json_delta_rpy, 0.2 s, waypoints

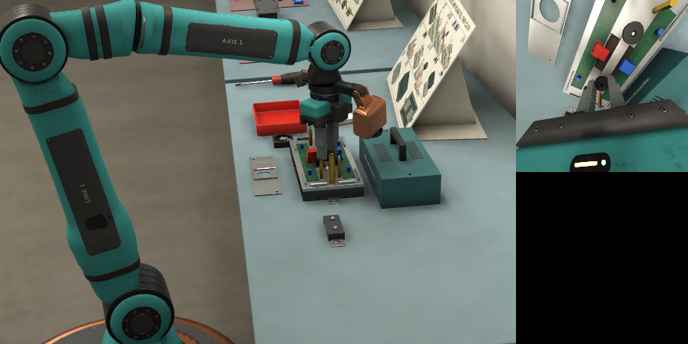R 481 -73 71, 0 0 -100, 93 36 0, 22. Base. Camera -268 -1447 782, 36 83 -43, 91 -42 -5

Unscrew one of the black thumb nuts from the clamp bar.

{"arm": {"position": {"x": -0.2, "y": 0.0, "z": -0.6}, "rotation": {"roll": 0.0, "pitch": 0.0, "yaw": 34.5}, "grip": 0.00}, "base": {"forward": 0.0, "left": -0.6, "turn_left": 0.0}}
